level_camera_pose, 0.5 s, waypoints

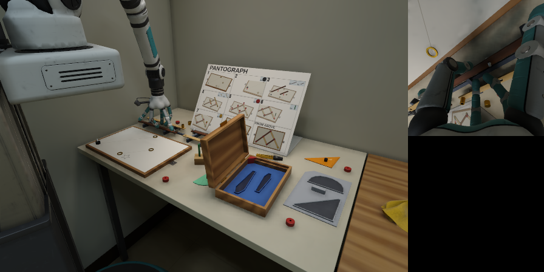R -225 443 1085, 0 100 0, 60 0 80, 29, tips 0 -23 146, 112 -36 130, 13 18 146, -13 18 147, -112 -36 130. Base. Camera 1266, -1 43 90, 100 2 0
R444611521500600500560500580029t500500500i500500500m500500500r500500500l500500500 B500500500

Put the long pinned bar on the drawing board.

R444614521500600500560500580028t500501500i501500499m499500500r501499500l499500499
